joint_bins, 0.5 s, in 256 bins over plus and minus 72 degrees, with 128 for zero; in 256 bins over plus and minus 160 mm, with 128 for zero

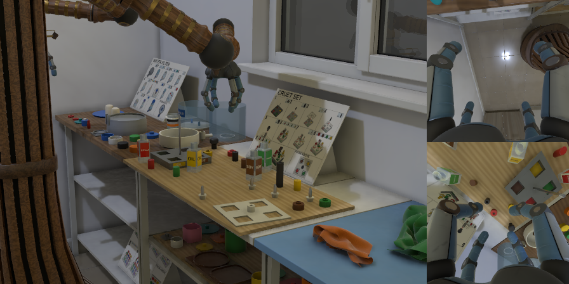R joints 27 54 -83 94 54 -98 -29, 653 -24 226, 0 0 -100, 0 100 0, 86, tips 0 -58 179, 47 0 179, 0 47 179, -47 0 179. L joints 20 67 100 130 -66 -98 -20, 116 656 308, 1 0 -100, 65 -76 0, 195, tips 0 110 179, 110 0 179, 0 -110 179, -110 0 179. Torso joints 559. Base. Camera -547 -2062 698, 48 84 -25, 87 -49 0

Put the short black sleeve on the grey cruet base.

129 127 127 123 127 131 123 62 128 144 128 119 128 128 128 119 128 137 128 128 129 129 129 128 127 130 128 255 128 128 128 128 128 128 128 128 128 128 128 128 128 128 128 128
